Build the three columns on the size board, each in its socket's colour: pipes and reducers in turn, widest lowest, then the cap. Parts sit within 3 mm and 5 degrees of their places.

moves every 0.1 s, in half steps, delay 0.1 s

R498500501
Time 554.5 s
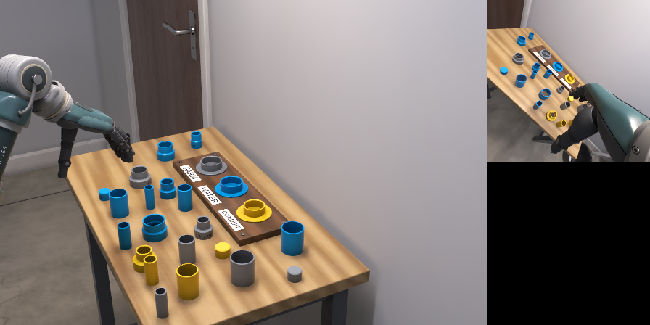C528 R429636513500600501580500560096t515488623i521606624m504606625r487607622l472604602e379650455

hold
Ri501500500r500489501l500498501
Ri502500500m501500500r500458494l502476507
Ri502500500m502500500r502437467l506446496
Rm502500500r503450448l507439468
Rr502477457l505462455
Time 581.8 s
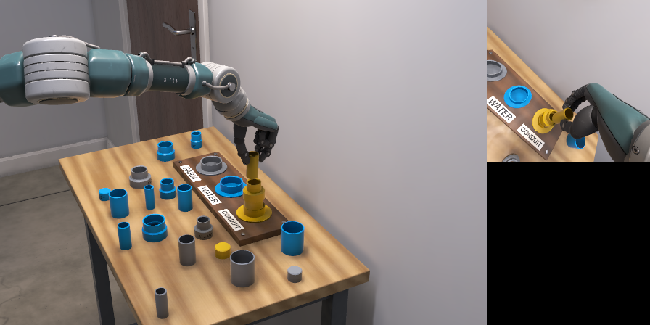C528 R504655556499600500580501560018t514529624i524563625m506562626r490543556l478542551e424583489

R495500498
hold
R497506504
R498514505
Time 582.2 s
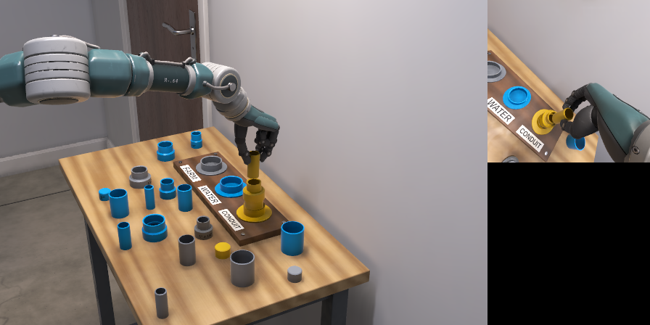C528 R504655556500600500580500560018t514529624i524563625m506562626r490543556l478542551e424583490

R498518505
R497514504
R497512502
R496512500
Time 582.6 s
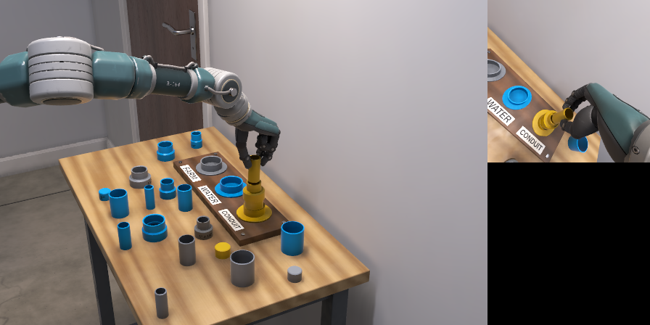C528 R505658557500600500580500560018t514529624i524563625m506562626r490543556l478542551e425584491

R496512500
R496514500
R495516498
R493518499
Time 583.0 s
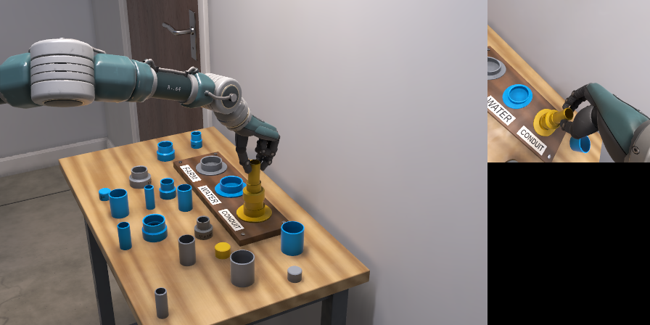C528 R505661557500600500580500560018t514529624i524563625m506562626r490543556l478542551e426585491

R496512500
hold
R496500500
hold
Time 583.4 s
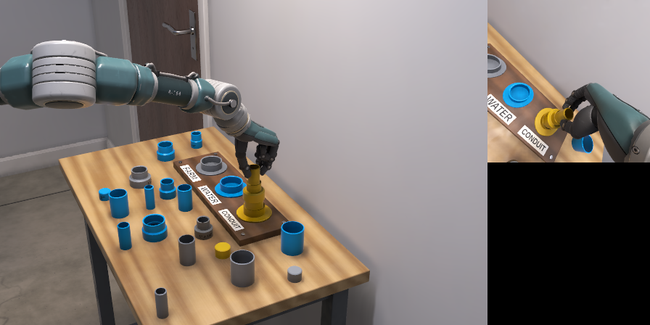C528 R505663557500600500580500560018t514529624i524563625m506562626r490543556l478542551e426586492

Rt501511497m500495498
Rt500505499i499497499m500498499
R497498499t500499500i500501500m500501500
hold
Rt500499500i500502500m500502500
Rt500498500i500502500m500502500
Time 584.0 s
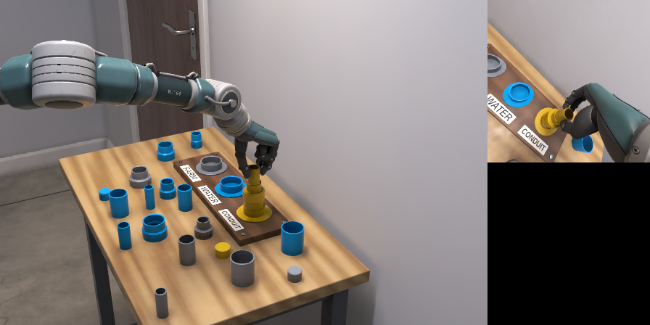C528 R505663557500600500580500560021t514528624i524564625m506563626r490543556l478542551e426586492

Rt500496500i500504500m500504500
Rt500491500i500509500m500510500r500498504l500498504
Rt501493500r500499503l500499503
Rr500498507l501498506
